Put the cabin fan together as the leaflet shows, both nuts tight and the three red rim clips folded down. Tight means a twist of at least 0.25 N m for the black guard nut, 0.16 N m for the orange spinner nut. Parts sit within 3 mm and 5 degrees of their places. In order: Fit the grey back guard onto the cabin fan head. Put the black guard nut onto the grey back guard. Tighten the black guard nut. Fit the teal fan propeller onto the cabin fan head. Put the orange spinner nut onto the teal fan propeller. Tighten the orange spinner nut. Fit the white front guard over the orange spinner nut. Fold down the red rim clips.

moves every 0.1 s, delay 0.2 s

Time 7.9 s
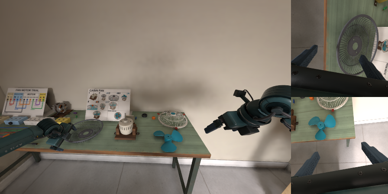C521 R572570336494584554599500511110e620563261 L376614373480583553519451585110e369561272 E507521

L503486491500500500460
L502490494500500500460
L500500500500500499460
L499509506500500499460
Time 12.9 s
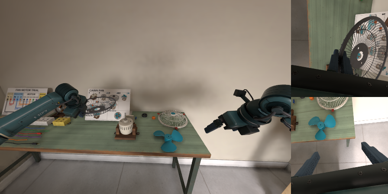C521 R572570336494584554599500511110e620563261 L402577381480583553519450585008e379557290 E507521

L500498501
L503490507501502500500
L508480514501503500500
L512471520501504500500
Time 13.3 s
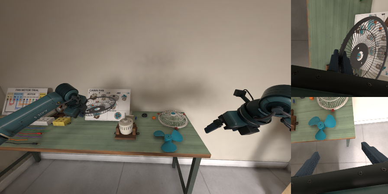C521 R572570336494584554599500511110e620563261 L402577382480582553519450585008e379557290 E507521

L513464524501505500500
L515459527501506500500
L516456530501506500500
L517455531501506501500
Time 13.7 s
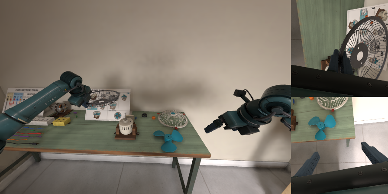C521 R573570336495584554599500511110e620563261 L407563391484583554525451583008e387553298 E507521

L518458529501506501500
L525472519502507500500
L531492508502507500500
L530516493501507500500
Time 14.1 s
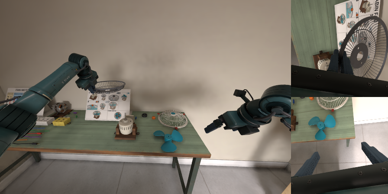C521 R572570336495584554599500511110e620563261 L415546403489583554534452581008e403540310 E507521

L527535481500507500500
L524543474500506500500
L525544473500506500500
L524545475500507499500
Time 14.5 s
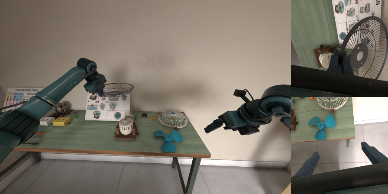C521 R572570336494584554599500511110e620563261 L427554399494583556542451576008e403544310 E507521

L522546478500507499500
L516546483500506499500
L511544489501506500500e489516489
L505539494501505500500e491514490
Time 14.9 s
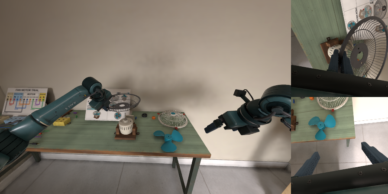C521 R573570336494584554599500511110e620563261 L437574389499582557550451572008e395557304 E507521

L502532497500504500500e494513492
L501525499500503499500
L500517500501502499500
L500508500
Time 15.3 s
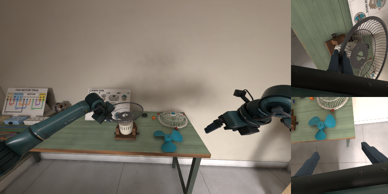C521 R573570336494584554599500511110e620563261 L439590387503582557555451568008e391564300 E507521

L500502500
hold
hold
L500503501500500500500
L501506502499500499500
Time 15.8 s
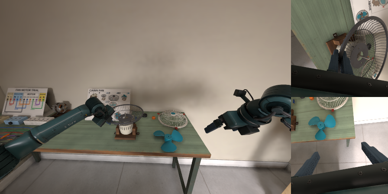C521 R573570336494584554599500511110e620563261 L439593387504582557555451567008e390566299 E507521

L501507501
L500506500
L500507500
L500508500
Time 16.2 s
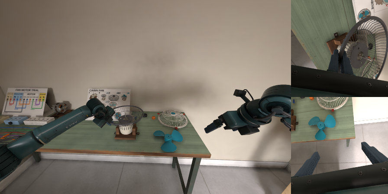C521 R572570336494584554599500511110e620563261 L439595387504583556555452568008e391566299 E507521

L500508500
L500507500
L500507500
L500507500
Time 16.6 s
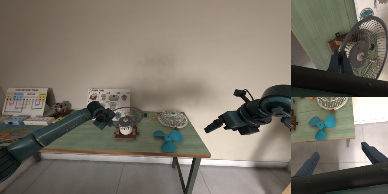C521 R572570336494584554599500511110e620563261 L439599387504583556555451568008e391568299 E507521

L500505500
hold
hold
L500500499
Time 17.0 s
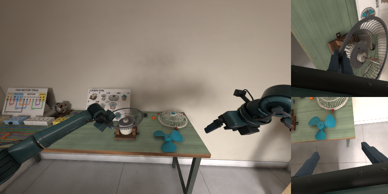C521 R572570336494584554599500511110e620563261 L439602388504582557555451568008e391569298 E507521

hold
L500500499
hold
hold
L500500500500501500519
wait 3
